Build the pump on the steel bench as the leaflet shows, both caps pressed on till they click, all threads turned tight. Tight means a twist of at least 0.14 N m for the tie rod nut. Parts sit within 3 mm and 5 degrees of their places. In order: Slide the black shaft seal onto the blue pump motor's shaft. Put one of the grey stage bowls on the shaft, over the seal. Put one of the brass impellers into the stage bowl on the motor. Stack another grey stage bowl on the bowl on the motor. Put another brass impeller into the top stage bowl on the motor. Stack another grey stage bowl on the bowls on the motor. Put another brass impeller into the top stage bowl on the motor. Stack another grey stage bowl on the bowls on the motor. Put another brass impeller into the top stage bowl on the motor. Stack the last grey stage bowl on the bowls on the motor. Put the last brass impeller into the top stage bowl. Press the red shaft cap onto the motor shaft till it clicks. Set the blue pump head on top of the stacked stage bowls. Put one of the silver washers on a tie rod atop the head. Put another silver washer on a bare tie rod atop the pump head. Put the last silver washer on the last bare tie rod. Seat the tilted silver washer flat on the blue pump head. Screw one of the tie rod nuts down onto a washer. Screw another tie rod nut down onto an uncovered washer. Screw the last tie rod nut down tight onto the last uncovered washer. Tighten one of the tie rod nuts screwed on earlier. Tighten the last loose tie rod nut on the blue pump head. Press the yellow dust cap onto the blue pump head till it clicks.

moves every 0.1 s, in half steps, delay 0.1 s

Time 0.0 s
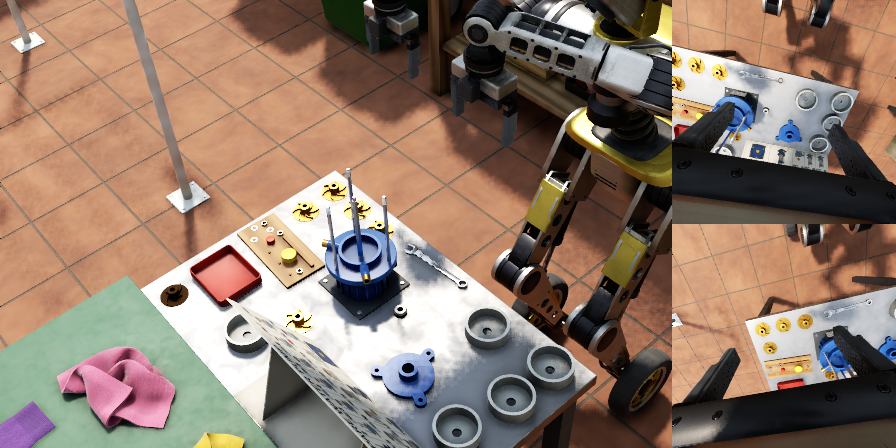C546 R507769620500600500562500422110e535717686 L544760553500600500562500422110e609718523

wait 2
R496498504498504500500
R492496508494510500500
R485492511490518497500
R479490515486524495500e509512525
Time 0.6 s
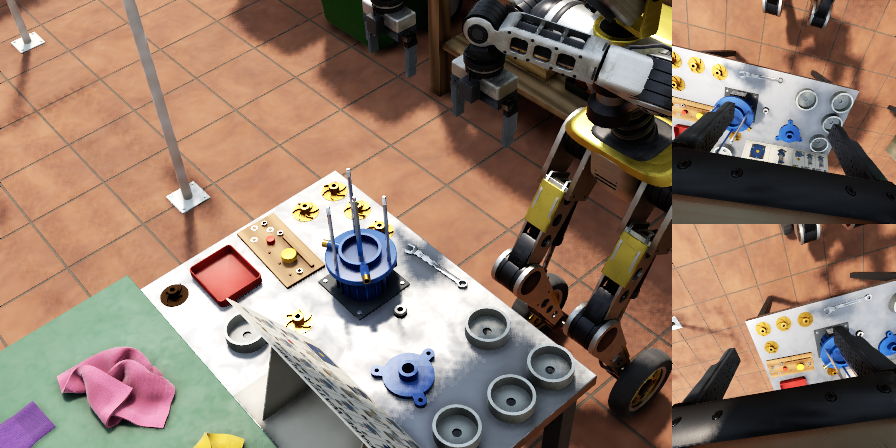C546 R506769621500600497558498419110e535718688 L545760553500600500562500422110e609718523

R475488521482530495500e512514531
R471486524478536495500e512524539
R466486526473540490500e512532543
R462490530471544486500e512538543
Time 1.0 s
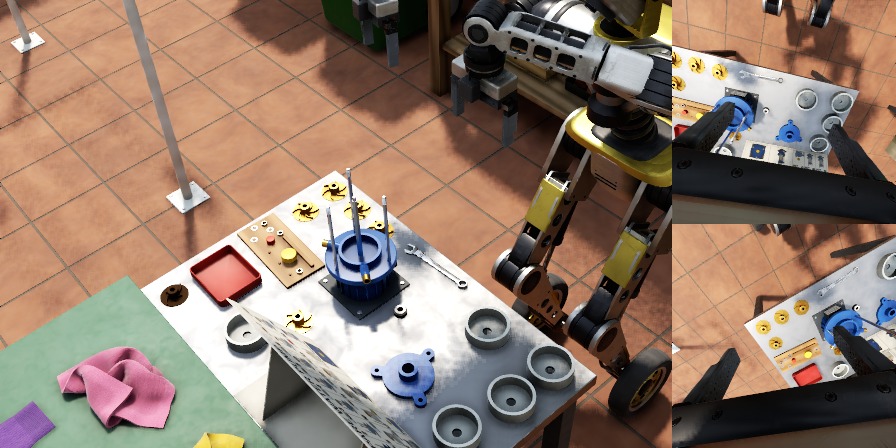C546 R500766626502598482536482408110e537722694 L545760553500600500562500422110e609718523

R458492532469546484500e510544543
R456494531465548482500e508552543
R456500531463550478500e504560540
R454506527462548472500e498564534
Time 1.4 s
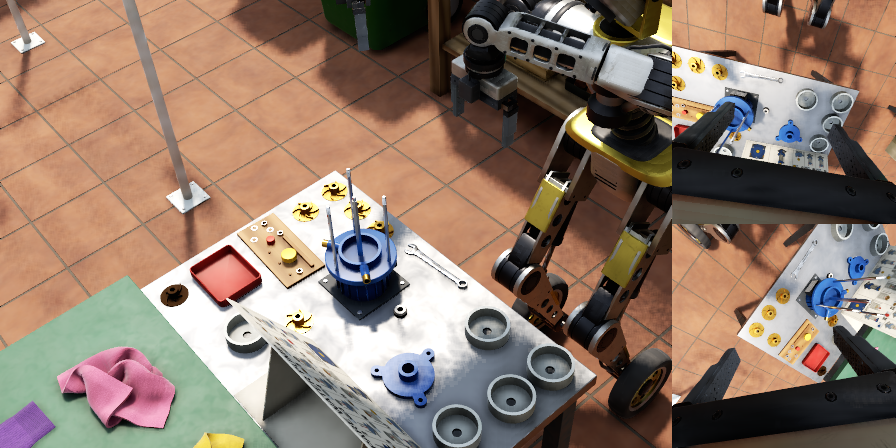C546 R491764632504590456499456410110e539732704 L545760553500600500562500422110e609718523

R453510519462546468500e492568526
R453516511462544464500e485572517
R454520501462540462500e479574509
R455522489464536460500e474568498
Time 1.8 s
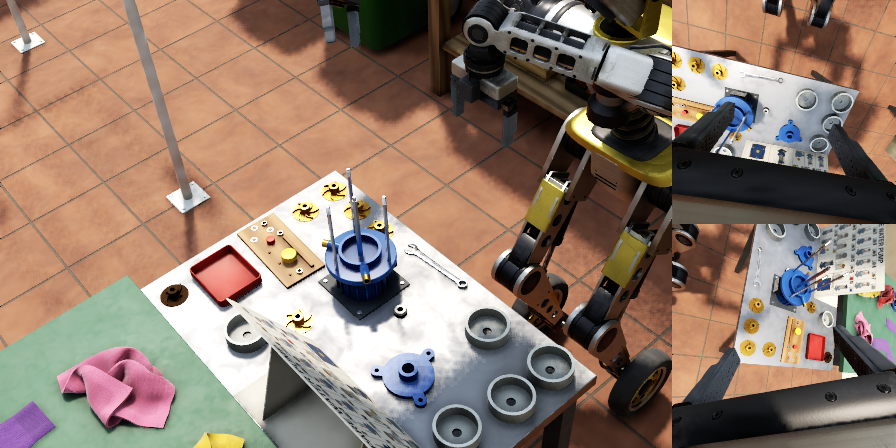C546 R481767636505572430457439434110e538747710 L544760553500600500562500422110e609718523

R455524475467530456500e471566490
R458524463469526454500e463558480
R459522451473522456500e462552470
R463518442479516457500e458546461 Le500500500
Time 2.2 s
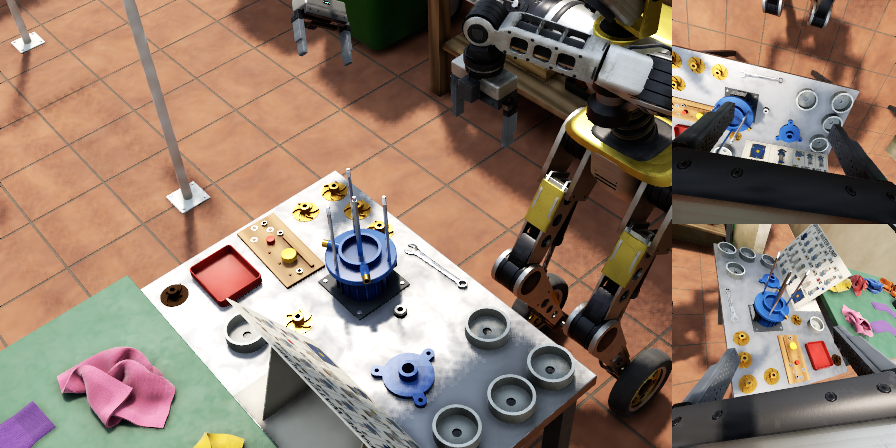C546 R471772630508550414425446462110e531761708 L544760553500600500562500422110e609718523

R468512432482512459500e455536455
R471502420484510459500e455526449
R475502420488508463500e459514449
R480494425494506468500e467506452
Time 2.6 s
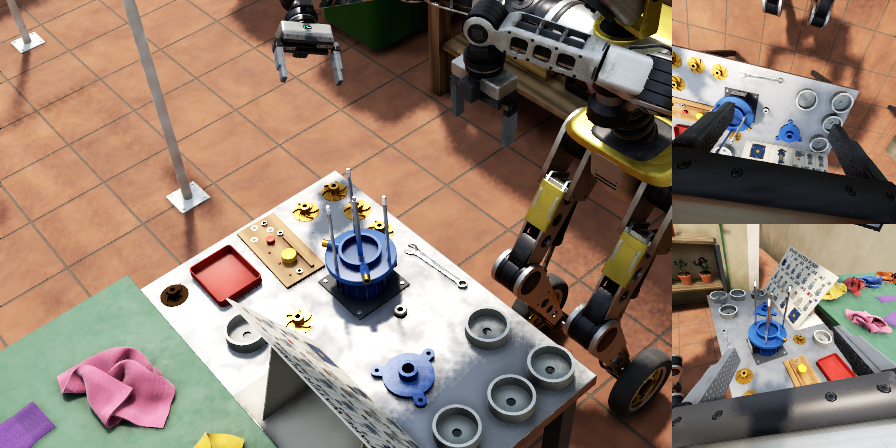C546 R464774615513535407409468475110e522770698 L544760553500600500562500422110e609718523

R484490427496506472500e467498452
R488486429497504476500e471488454
R492484435501504480500e476486459
R493482444503504482500e478484461
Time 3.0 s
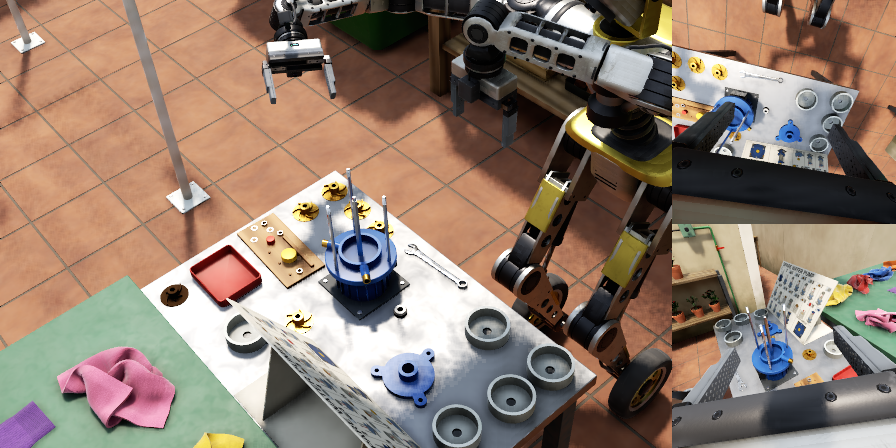C546 R461772601517529406404485478110e514769687 L544760553500600500562500422110e609718523

R495482452503504486500e484486467
R496484460503502488500e486484471
R498486468503502490500e489484475
R497488476500502494500e493486484 Le500496500
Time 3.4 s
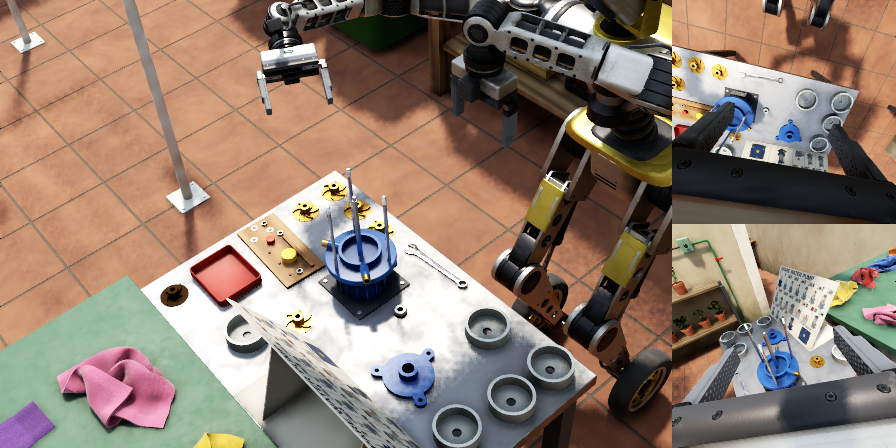C546 R460768589518530406402498480110e510766679 L545760553500600500562500422110e609718523

R497492484500502498500
R498496492
R500498496
hold
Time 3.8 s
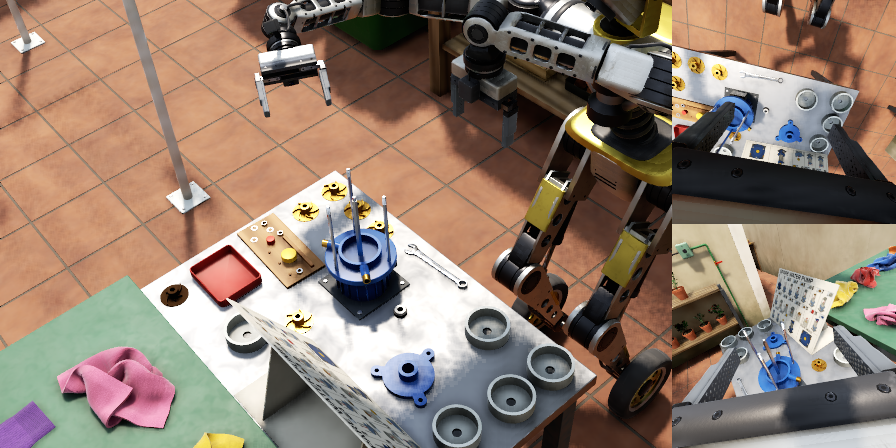C546 R460767586518530406402500481110e509764677 L544760553500600500562500422110e609718523

hold
B498500500
B489500500
B478500500
R504496504500500500500 B474500500
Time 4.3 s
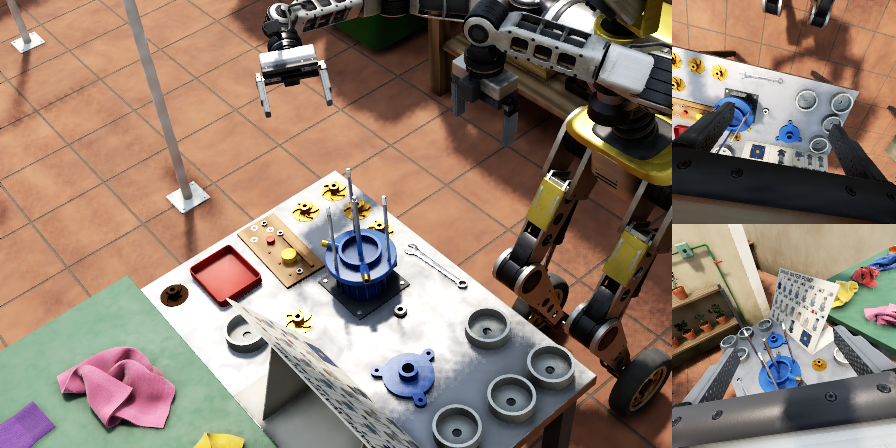C546 R461767587518530406402500481110e510764678 L545760554500600500562500422110e610718524

B482500500
hold
hold
hold
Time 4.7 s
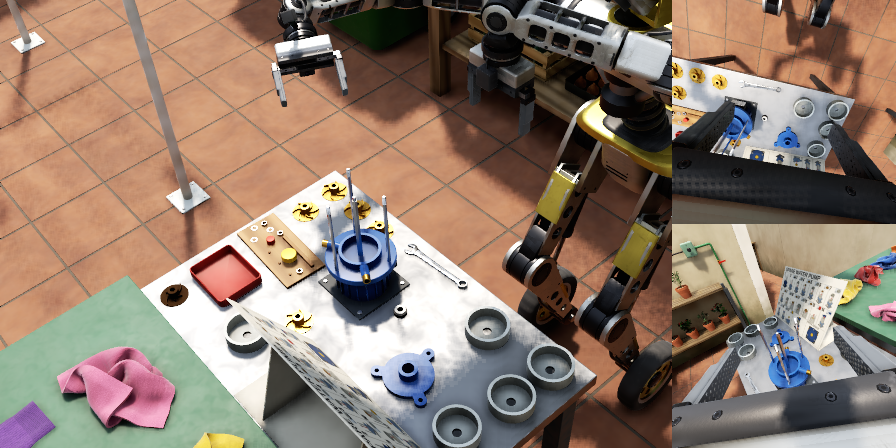C546 R468766592518530406402500481110e517764683 L552759559500600500562500422110e616718529

hold
hold
hold
hold
R500506500e500506500 L500506500e500506500
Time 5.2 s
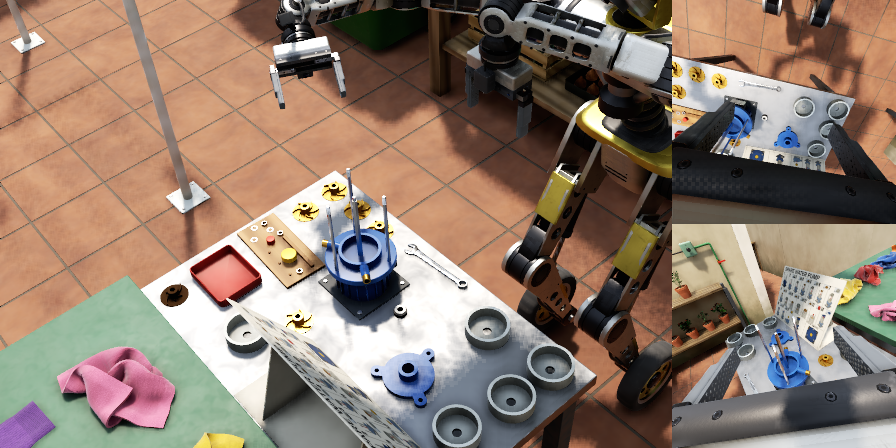C546 R467767592518530406402500481110e516764682 L551760558500600500562500422110e616718528

R500516500e500516500 L500516500e500516500
R500528500e500528500 L500528500e500528500
R500536500e500536500 L500536500e500538500
R500544500e500544500 L500544500e500544500
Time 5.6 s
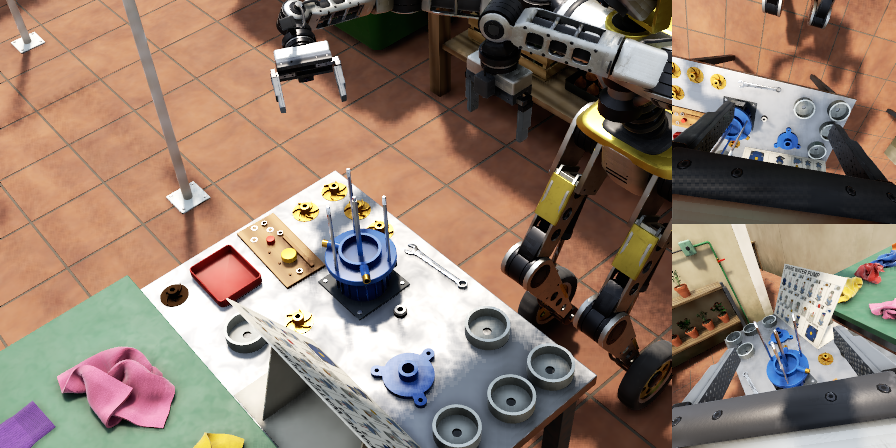C546 R467770592518530406402500481110e516767682 L552763559500600500562500422110e616721528

R500552500e500548500 L500552500e500546498
R500554500e500548502 L500554500e500546496
R500546500e500544500 L500548500e500544498
R500542500e500542500 L500542500e500542500
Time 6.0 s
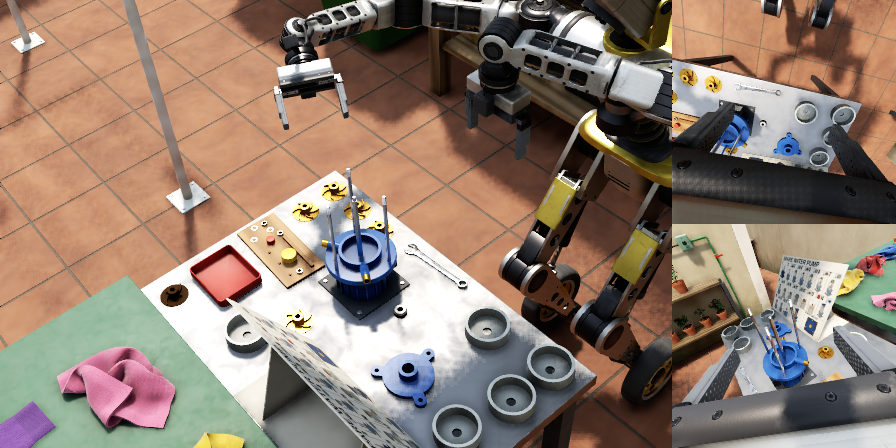C546 R467781592518530406402500481110e516777682 L552774559500600500562500422110e616731528

R500542500e500540500 L500540500e500542500
R500540500e500540500 L500538500e500540500
R500538500e500540500 L500540500e500540500
R500538500e500540500 L500538500e500540500
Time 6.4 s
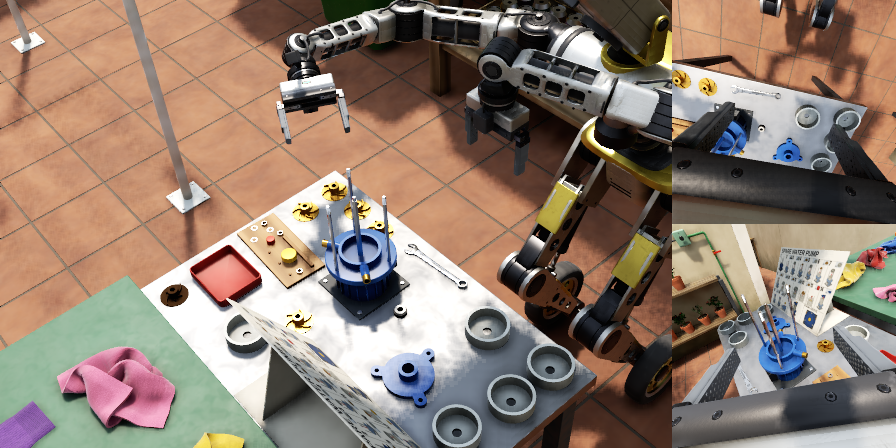C546 R467790592518530406402500481110e516786682 L551783559500600500562500422110e616740528

R500540500e500540500 L500540500e500540500
R500540500e500540500 L500540500e500540500
R500540500e500540500 L500540500e500540500
R500540500e500540500 L500540500e500540500
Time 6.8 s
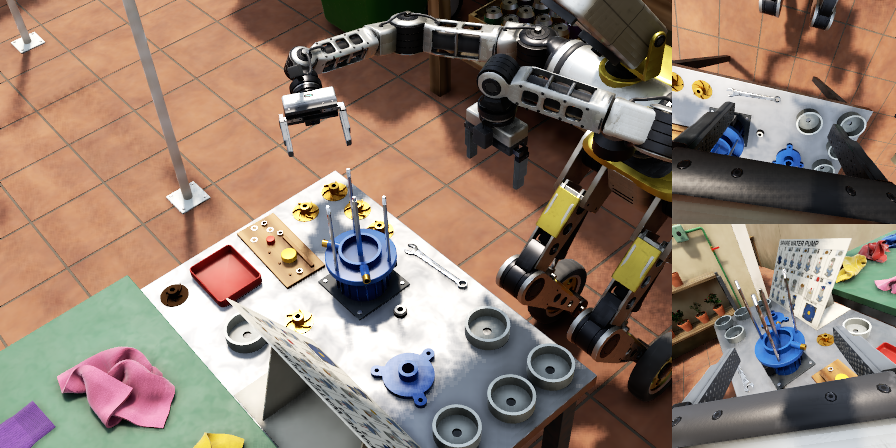C546 R467799592518530406402500481110e516795682 L551792559500600500562500422110e616749528

R500540500e500540500 L500540500e500540500
R500538500e500540500 L500538500e500540500
R500538500e500538500 L500538500e500538500
R500538500e500538500 L500538500e500538500
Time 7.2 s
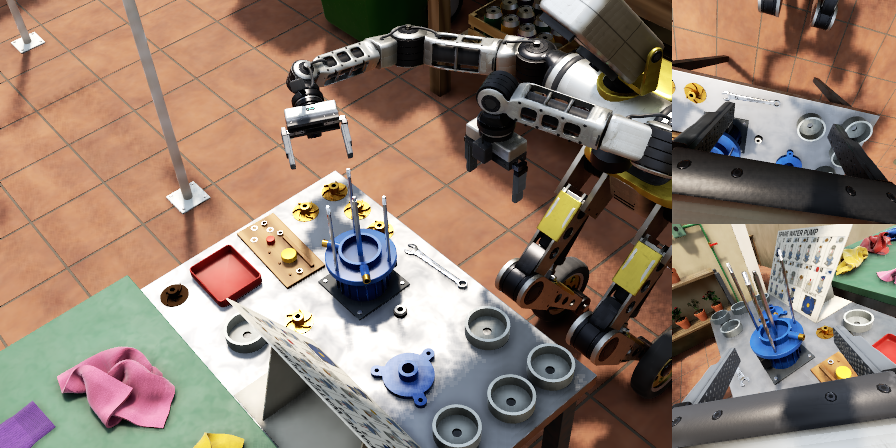C546 R467808592518530406402500481110e516804682 L551801559500600500562500422110e615758528

R500538500e500538500 L500538500e500538500
R500538500e500538500 L500538500e502538500
R500532500e500536500 L500532500e502536502
R500522500e500530498 L500522500e502532504
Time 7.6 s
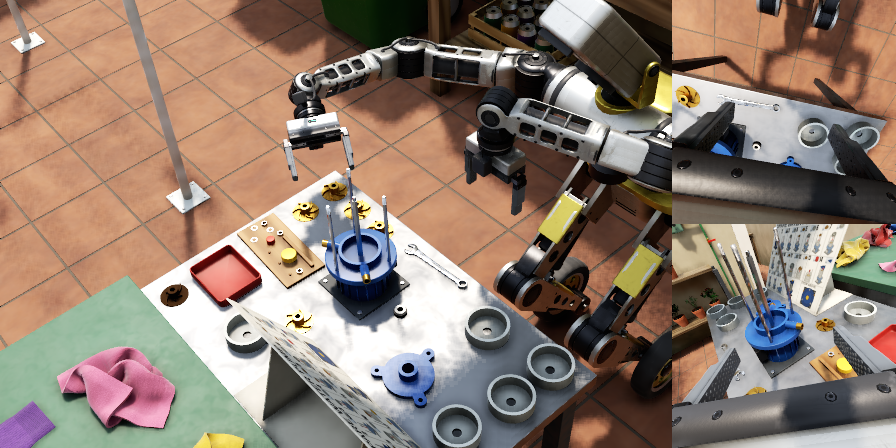C546 R467816592518530406402500481110e516812682 L551809559500600500562500422110e616766528

R500510500e500516498 L500510500e500518504
hold
hold
hold
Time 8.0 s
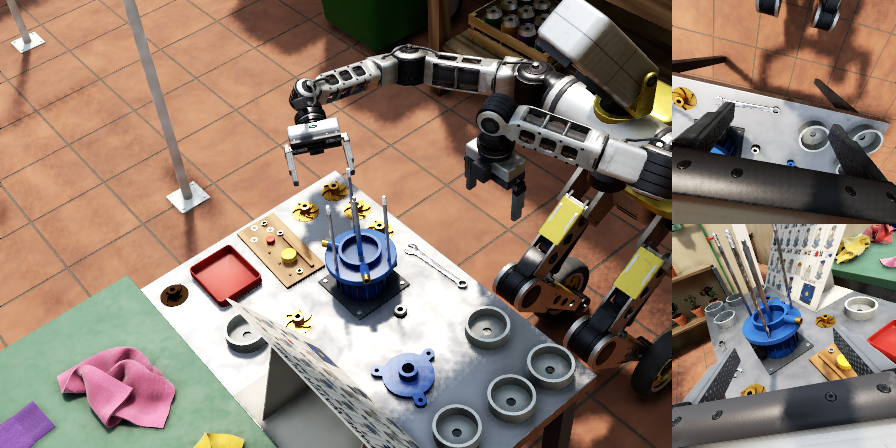C546 R467819592518530406402500481110e516816682 L551812558500600500562500422110e616770529

hold
R502502500500500500460 L502502498500498500490
R514500497502502500460 L505508490504490496500
R531498492504502500460 L509514483509480490500
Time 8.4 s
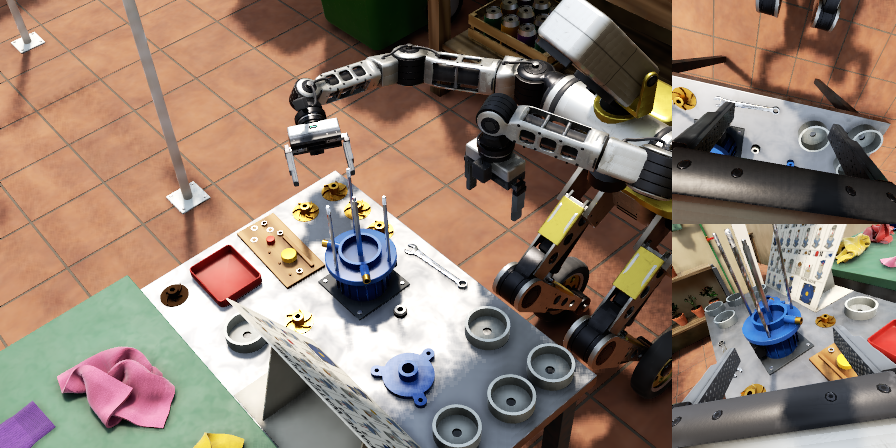C546 R467819592518530406402500481100e516816682 L552812558500600500563500422100e616770528

R555496483504504500472 L514522471515468485500
R575496478506506500500 L516526465521458481500
R590494473510508503500 L518528461523454481500
R596494470510508503500 L518530461525456483500
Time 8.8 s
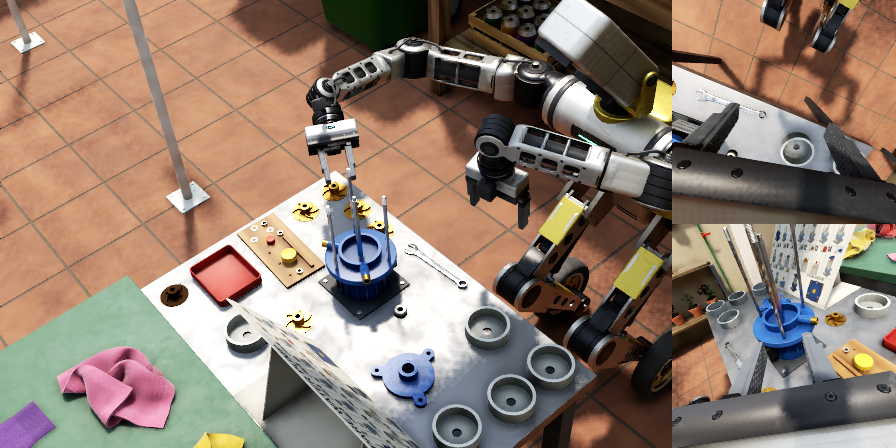C546 R478818588515533407401500485042e519816690 L554816553509599512579501438100e616774523

R596498464510508501500 L518530461527456488500e529528458
R593502457510508501500 L516528459527454490500
R587506449510508501500 L517526457529456492500
R582512441512510499500 L517528455530456494500
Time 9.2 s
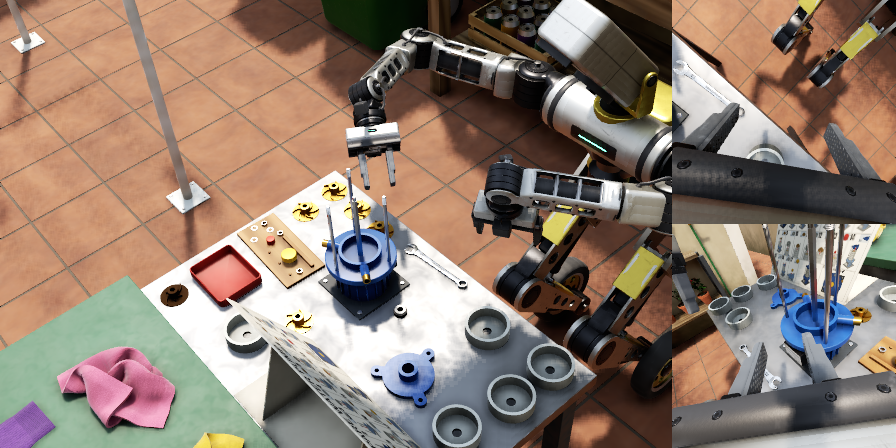C546 R498818580508540409400499491042e522813694 L558822544511593535595501469100e623781514

R576518432512510499500e481466457 L519528453530456496500
R570520428512510501500 L521528451530456498500
R563524424512512499500 L521528447530456500500
R555530421512512499500 L521528443532456504500
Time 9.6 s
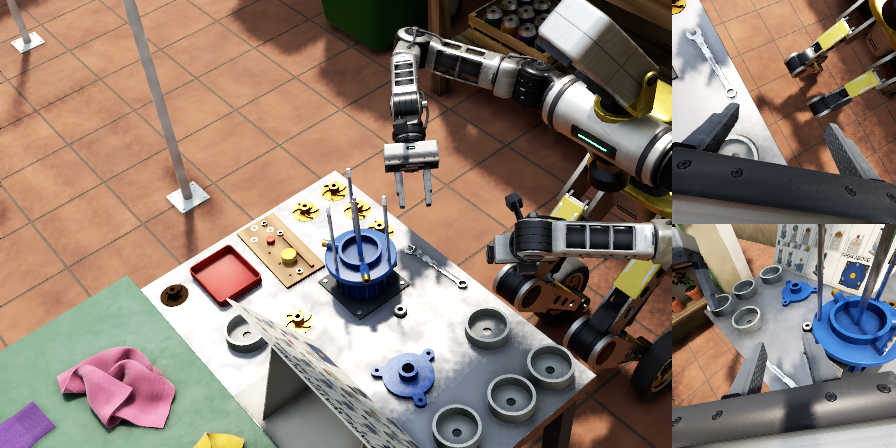C546 R513820568502547412400500498042e518807685 L562828535501584555600501498100e635789504

R545534417512512499500 L521526443532456508500
R535538414514514499500 L521524441529456510500e581538481
R519542411512514499500 L519522443525456510500
R503546410512514499500e502492392 L519522445523454511500
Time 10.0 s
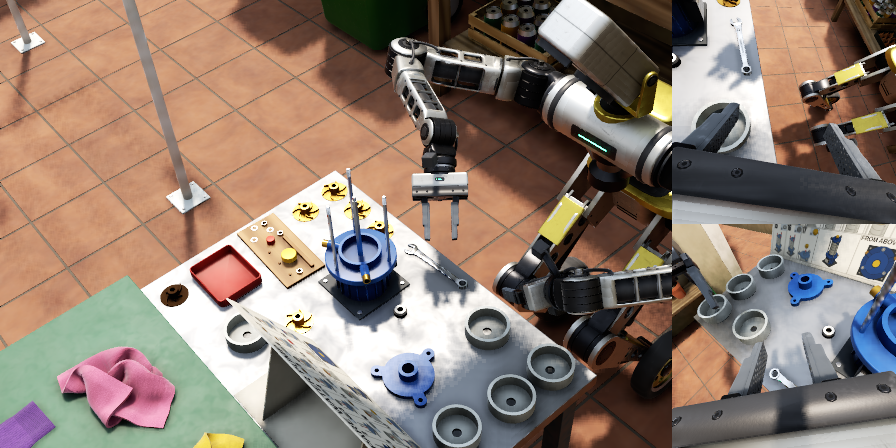C546 R525827550495555417400500506042e514800663 L566834523477568569595500531100e652799498

R487554415512514499500e508500400 L517520447521452511500
R473554420510514499500e511512411 L517518447517450513500
R458552429508512498500e512520425 L515516449513450513500
R453548441506510498500e514520435 L515516451511450513500
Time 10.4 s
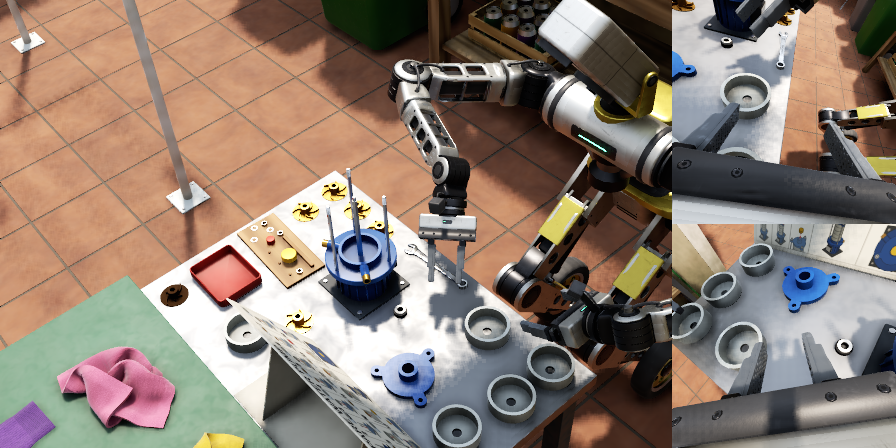C546 R524839529486564424402500517042e515800641 L571838510443551564575500566100e670807497

R460536460504508498500 L513512453509450515500
R471522476502506498500 L515512453507448514500
R483510489 L515512455505448512500
L515512457505450510500
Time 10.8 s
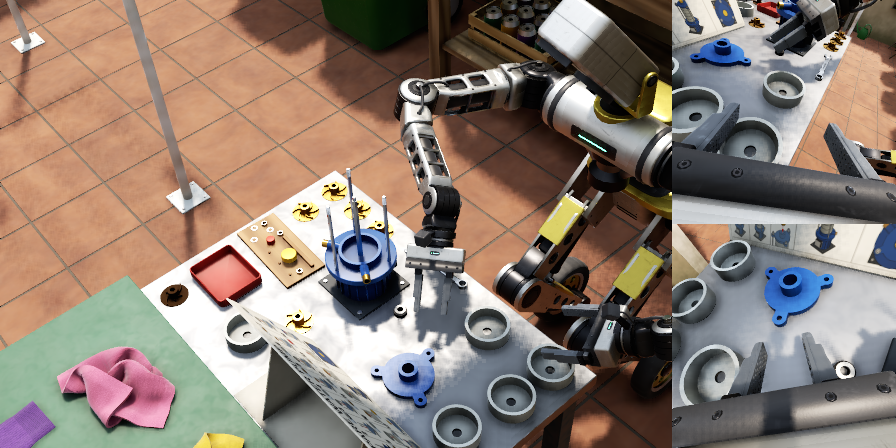C546 R516847519483567427403500523042e518804630 L574841499418540540544500590100e686813502

L512508465504456508500
L510504473502466508500
L505502484500482504500
hold
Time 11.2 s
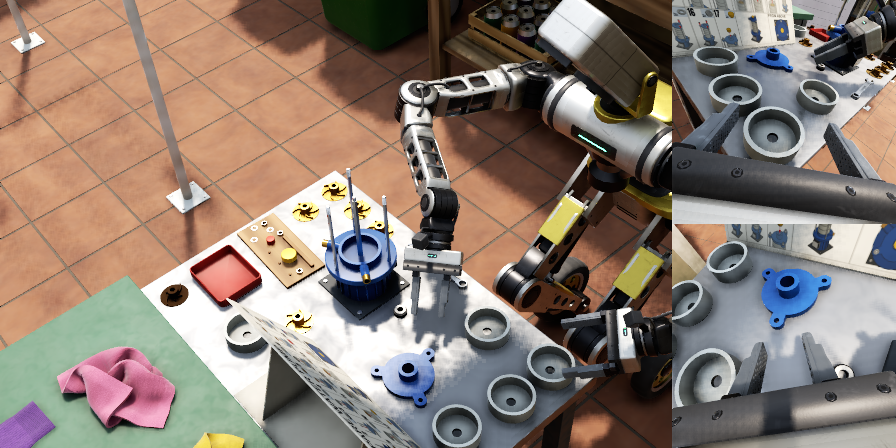C546 R515847519483567427403500523042e518804630 L576843491406533512513500599100e696817507

hold
hold
R512500507
R529500514
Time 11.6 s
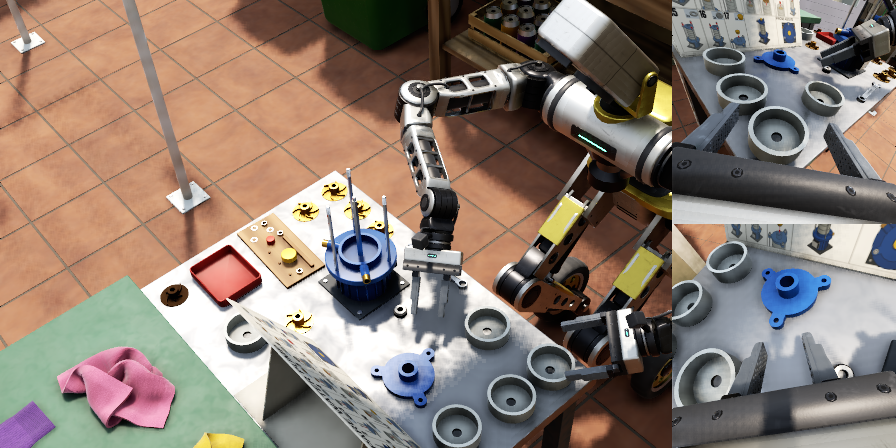C546 R515847519483567427403500524042e518804630 L577843491406533510511500599100e696817507

R546496529
R562494542
R563498552
R557504553
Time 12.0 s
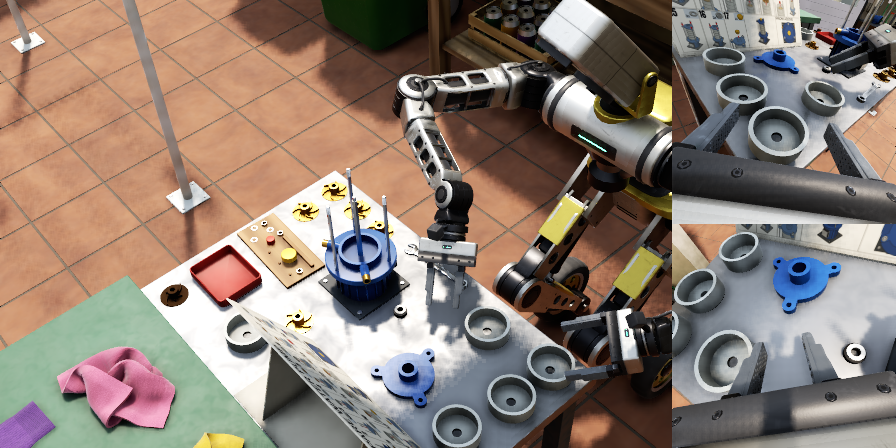C546 R524847525482566427403500524042e517802634 L577843491406533510511500599100e696817507

R542504543e497488522
R526504528e499490512
R513504515e500498506
Re500502502
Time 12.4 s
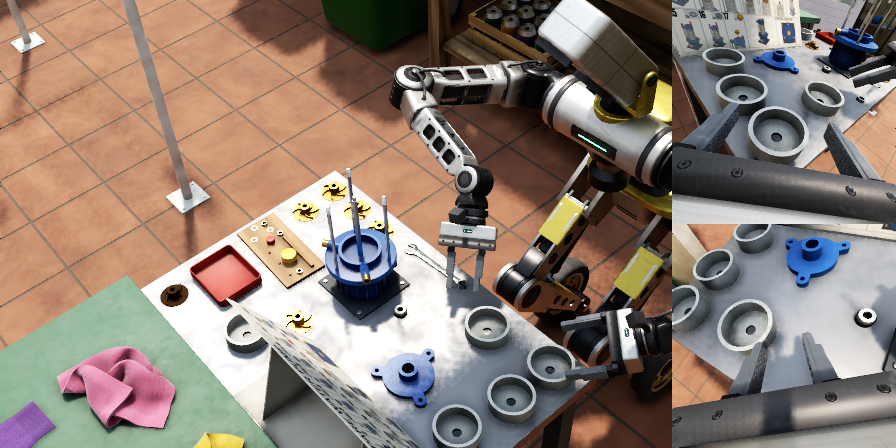C546 R534847534482566427403500524042e516801639 L577843491406533510511500599100e696817507

hold
hold
hold
B501500500
B509500500
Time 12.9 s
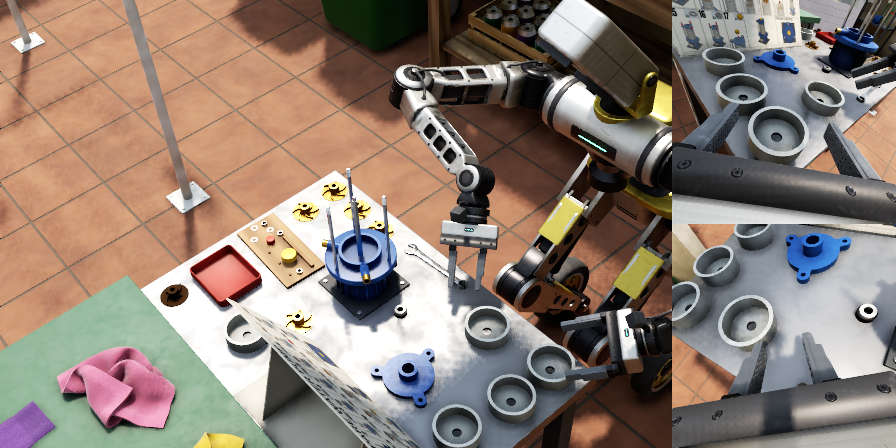C546 R534847534482567427403500524042e516801640 L577843491406533510511500599100e696817507

L500500500 B521500500
B528500500
B523500500
hold
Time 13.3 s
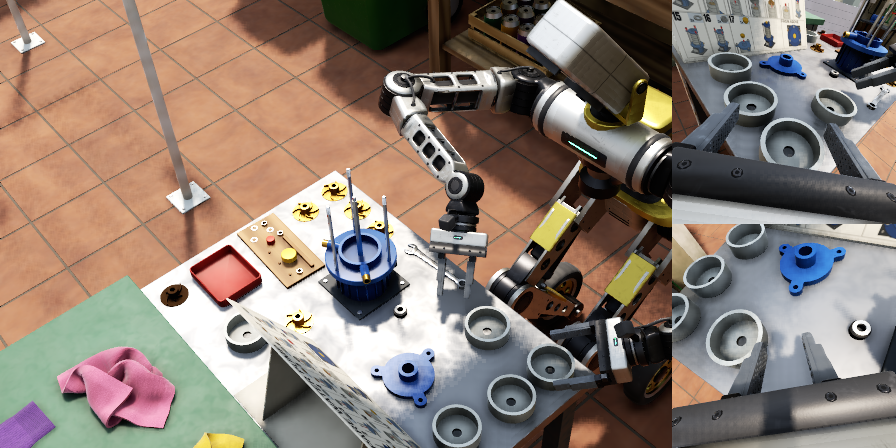C546 R527848529483567427403500524042e510801635 L570844485406533510511500599100e690817503

hold
hold
hold
hold
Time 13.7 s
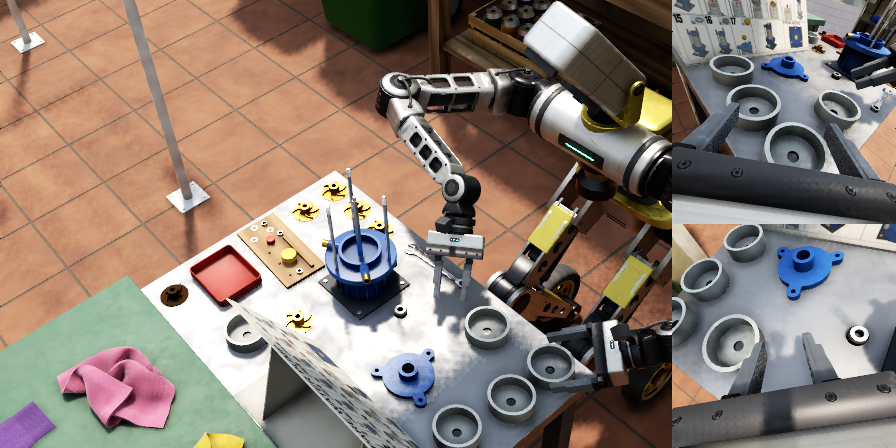C546 R527848528483567427403500524042e508801634 L569843485406533510511500599100e688817501

R494498498500516500500 L508502506500492500500
R490496497500530500500 L515502513500486500500
R490494497500532500500 L519500517500482500500
R490496497500530500500 L517498519500480500500
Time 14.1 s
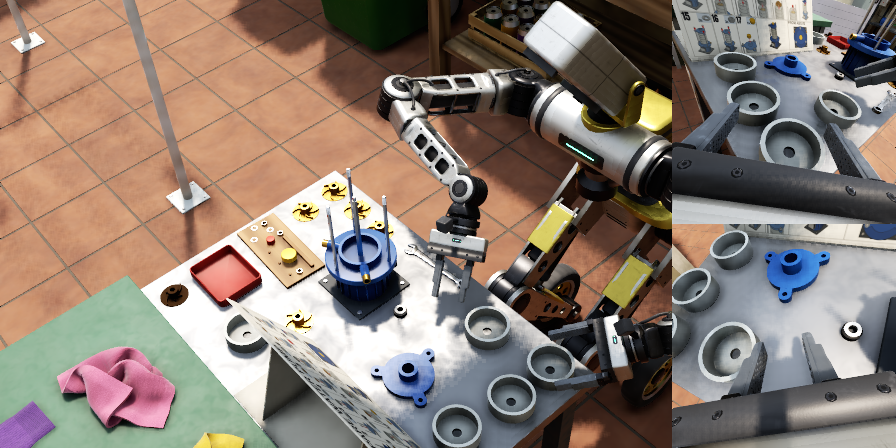C546 R526847528473567431407500537042e509801631 L571844486406533504504500600100e691818503

R490498497500530500500 L517500519500480500500
R488498497500532500500 L519500519500482500500
R484496499500542500500e523486455 L517498519500482500500
R482494499500550500500e529484446 L513498515500486502500
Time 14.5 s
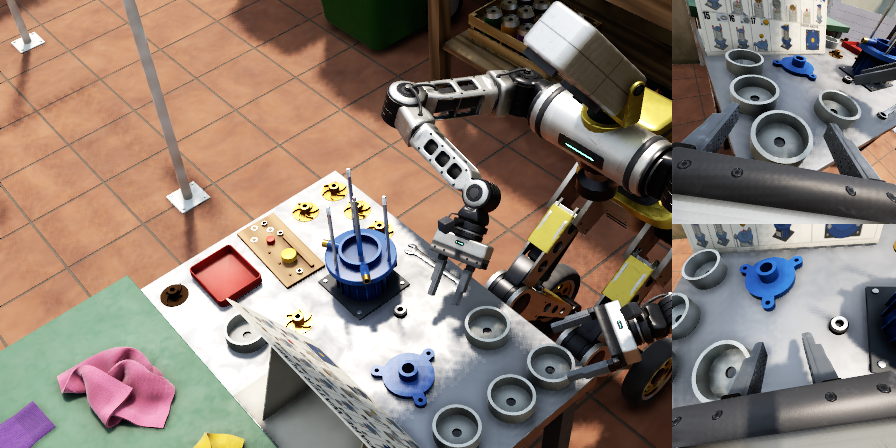C546 R523846527457567439419501558042e511800624 L575843491406533490490500599100e697820507

R482496499502552500500e531490444 L508498506500492502500
R480498501502554500500e533496444
R480498503500554500500e535498446
R480498505500552502500
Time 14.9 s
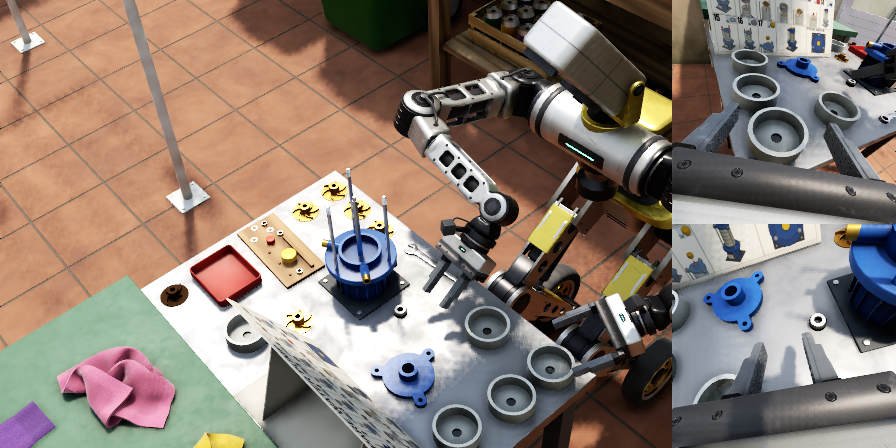C546 R519845527439567458444500583042e518797612 L576843492406532485484500599100e699821510

R478500505500552500500
R478502505500552500500
R476502507500552500500
R473502508500554500500
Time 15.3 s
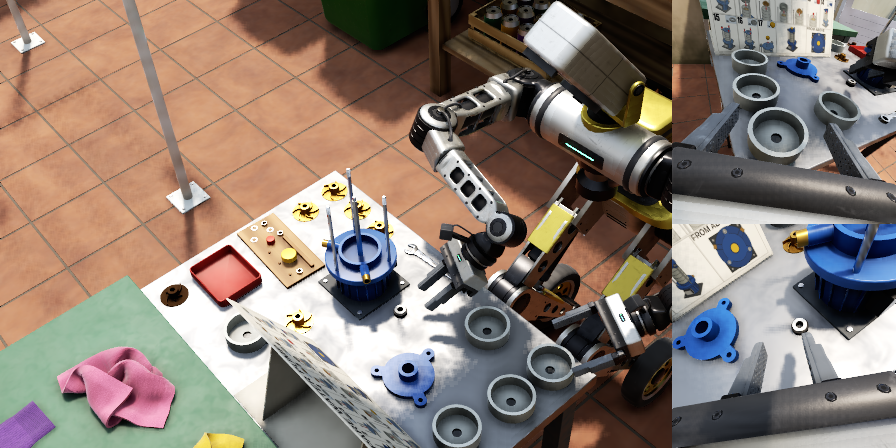C546 R514845529427567489485500599042e525799602 L576843492407532485484500599100e699821510

R469502508500554500500
R465504510500552500500
R459506512500550500500
R459508514500546500500
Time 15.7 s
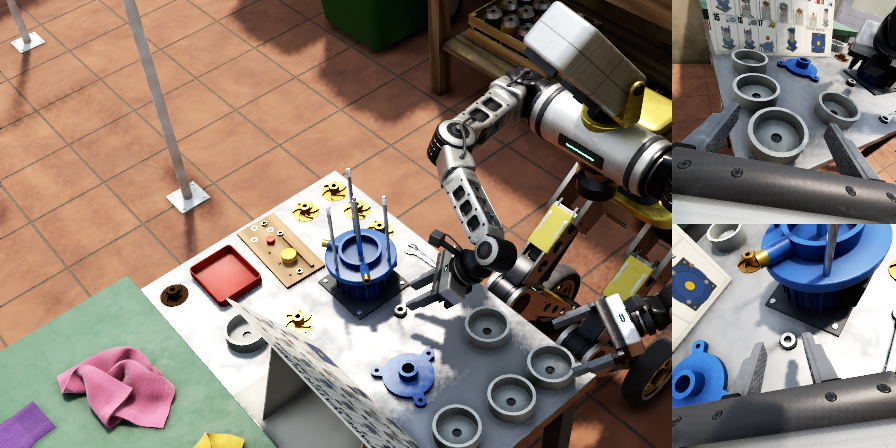C546 R507846531428567519525500597042e534803593 L576843492407532485484500599100e699821509

R467504512500536502500
R478502507500524502500
R488502503
R496500502500502500500
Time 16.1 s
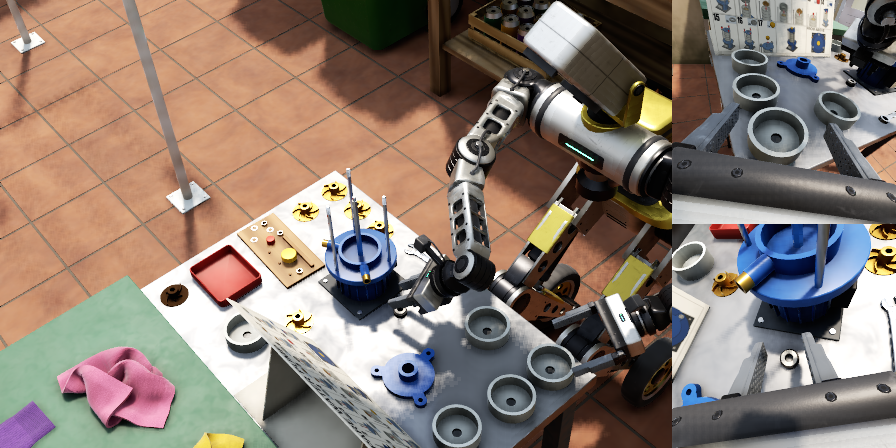C546 R501847533435567535548500588042e543809586 L576843492406532485484500599100e699821509

R498498500
hold
hold
R500514500500494500500
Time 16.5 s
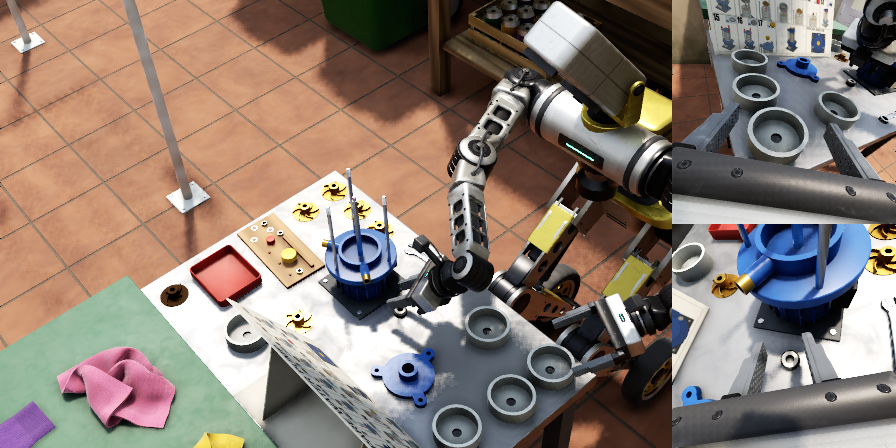C546 R500847533435567535548500588042e544809585 L576843492406532485485500599100e699821509

R500530498500488500500
R498540498500484500500
R500542498500484500500
R500534500500490500500
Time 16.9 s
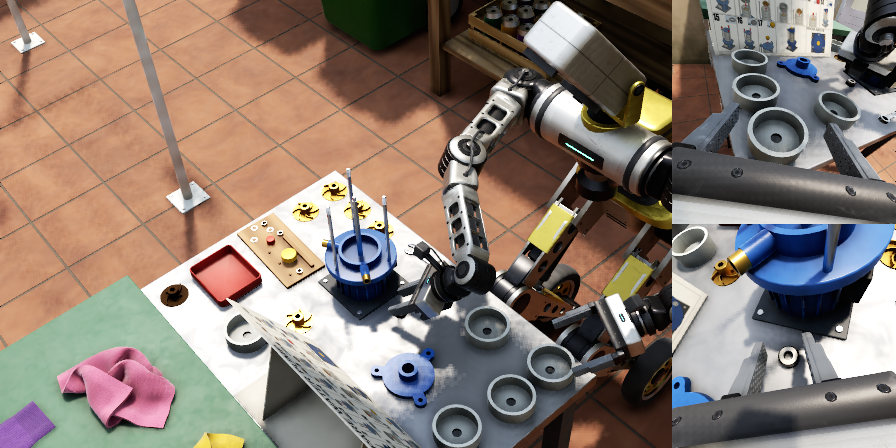C546 R500854533432567529540500592042e539810588 L576843492406532485485500599100e699821509

R500522498500494500495
R500512500
R500504500500500500495
hold
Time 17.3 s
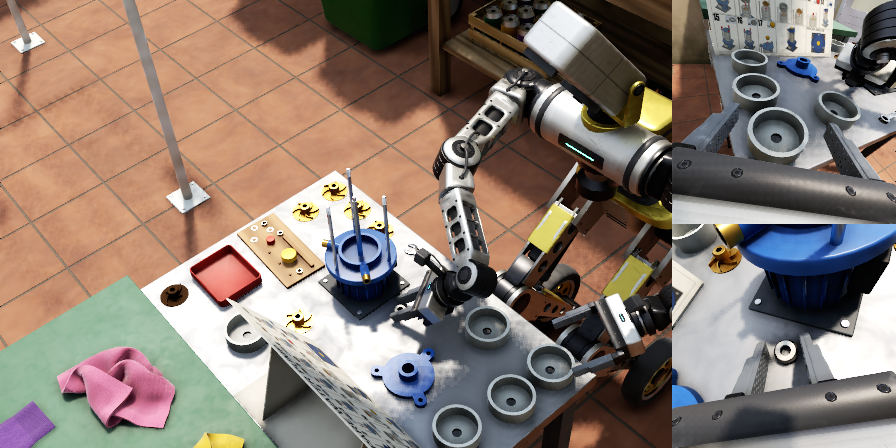C546 R500858533430567527536500593032e536812589 L576843492406532485485500599100e699821509

R500500500500500500495
hold
R500500500500500500495
hold
